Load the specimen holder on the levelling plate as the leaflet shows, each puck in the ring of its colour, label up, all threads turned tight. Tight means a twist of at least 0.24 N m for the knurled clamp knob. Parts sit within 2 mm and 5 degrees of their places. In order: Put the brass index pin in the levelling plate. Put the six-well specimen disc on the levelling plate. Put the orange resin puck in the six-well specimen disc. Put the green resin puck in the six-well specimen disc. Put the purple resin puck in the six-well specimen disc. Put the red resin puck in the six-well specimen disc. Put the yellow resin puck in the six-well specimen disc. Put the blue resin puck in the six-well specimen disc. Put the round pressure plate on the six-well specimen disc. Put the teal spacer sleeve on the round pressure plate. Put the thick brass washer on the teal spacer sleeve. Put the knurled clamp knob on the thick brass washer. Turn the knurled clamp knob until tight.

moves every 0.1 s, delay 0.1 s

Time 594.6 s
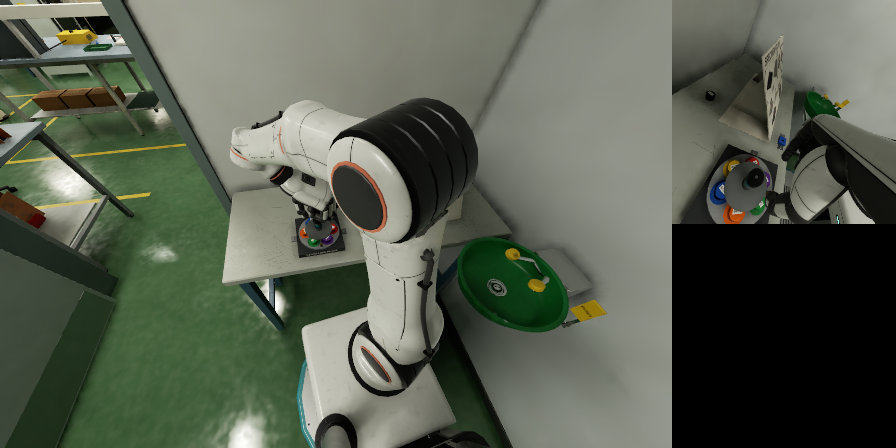C552 R488636369500600501600500499038t521525676i521607678m509562605r486557594l470555585e515531292 E484552

R507472466
R506478472
R504486481
R503492489
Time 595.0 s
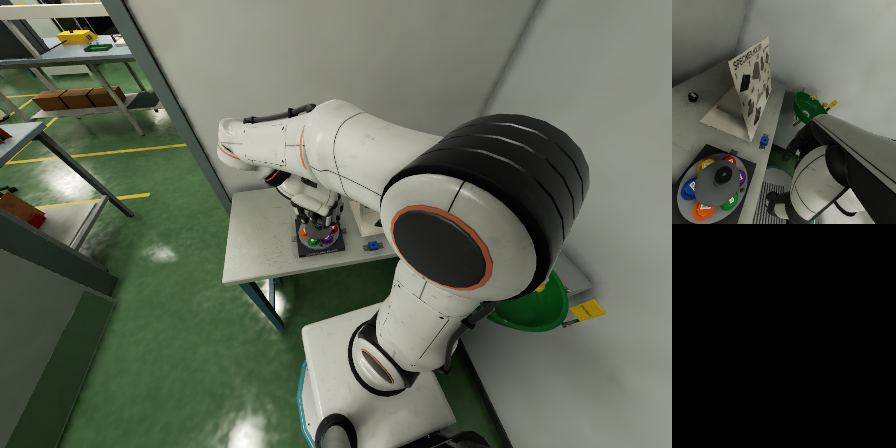C552 R490625355500600502600500499038t521525676i521607678m509562605r486557594l469555585e525529280 E484552

R501497495
R501499499
hold
hold
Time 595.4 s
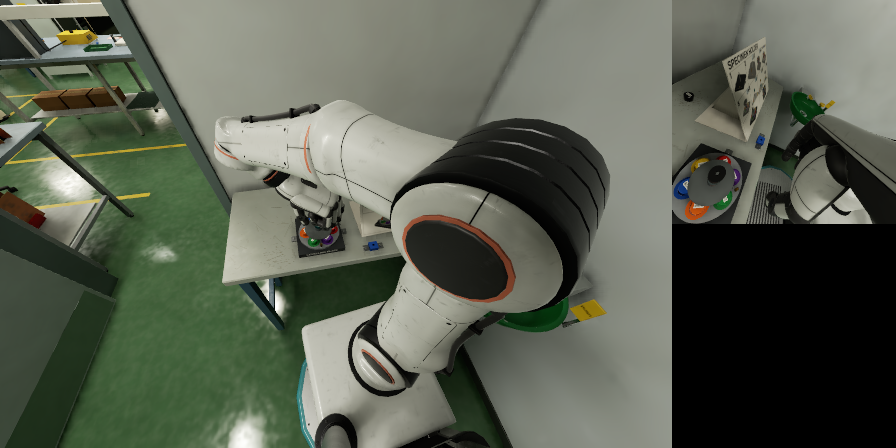C552 R491623353500600501600500499038t521525676i521607678m509562605r486557594l470555585e527528278 E484552

hold
hold
hold
hold
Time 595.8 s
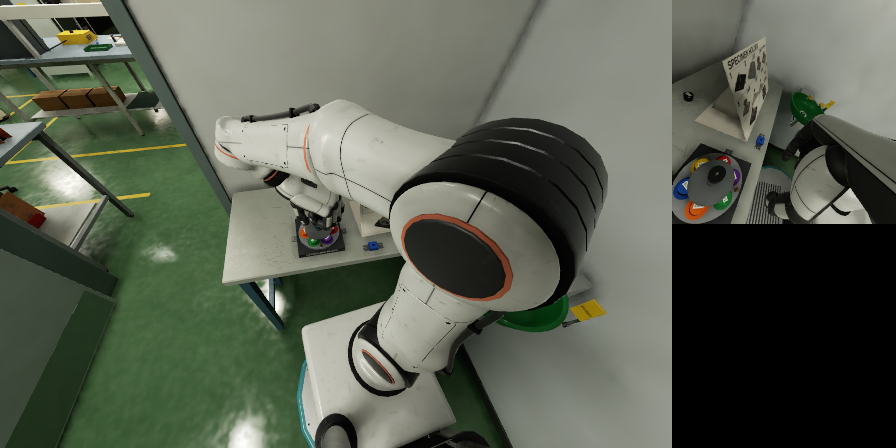C552 R491623353500600501600500499038t521525676i521607678m509562605r486557594l470555585e526528278 E484552

hold
hold
hold
